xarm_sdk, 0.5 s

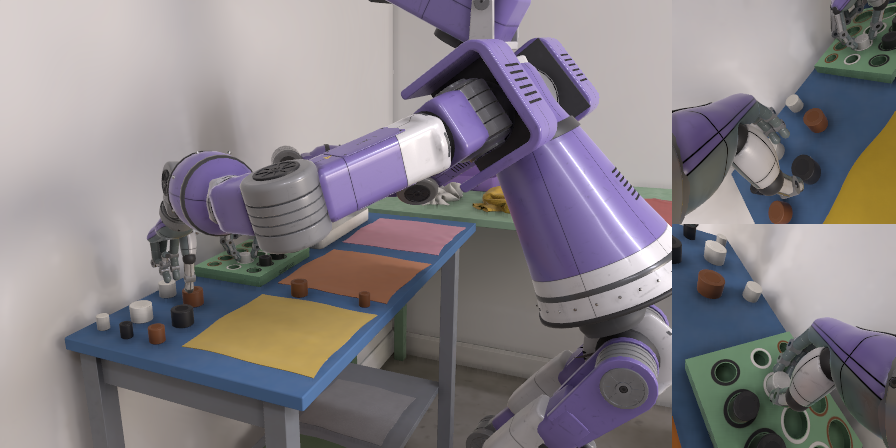R 627 27 43, 0 0 -100, 78 62 0, 20, tips 15 27 125, 24 61 126, 6 63 125, -10 43 56. L 552 302 87, 0 0 -100, -93 37 0, 55, tips 15 -12 124, 24 -82 125, 6 -82 125, -10 -40 66. Base. Camera -226 1071 484, 49 -83 -27, -86 -50 -2
right.set_servo_cartesian([627.4, 26.8, 42.6, 179.9, -0.2, 128.4])
right.set_gripper_position(175)
right.move_thumb(14.7, 27.5, 124.7)
right.move_index(24.3, 61.2, 126.1)
right.move_middle(5.8, 63.2, 124.8)
right.move_ring(-9.9, 42.9, 55.7)
left.set_servo_cartesian([552.4, 301.8, 86.6, 179.8, 0.1, -111.6])
left.set_gripper_position(490)
left.move_thumb(15.0, -11.9, 124.4)
left.move_index(23.7, -82.3, 125.3)
left.move_middle(6.3, -82.2, 125.1)
left.move_ring(-10.0, -40.3, 66.0)
base.move(0.0, 0.0, 0.0)

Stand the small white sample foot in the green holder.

right.set_servo_cartesian([627.5, 26.7, 42.2, 179.9, -0.1, 128.4])
right.set_gripper_position(207)
right.move_thumb(13.9, 24.8, 124.8)
right.move_index(24.5, 63.0, 126.1)
right.move_middle(5.8, 65.6, 125.1)
right.move_ring(-9.9, 42.9, 55.6)
left.set_servo_cartesian([552.6, 301.9, 86.6, 179.8, 0.1, -111.5])
left.set_gripper_position(491)
left.move_thumb(15.2, -11.7, 124.4)
left.move_index(23.7, -82.9, 125.0)
left.move_middle(6.3, -82.4, 125.2)
left.move_ring(-10.3, -40.3, 66.3)
base.move(-0.1, 0.0, 0.0)
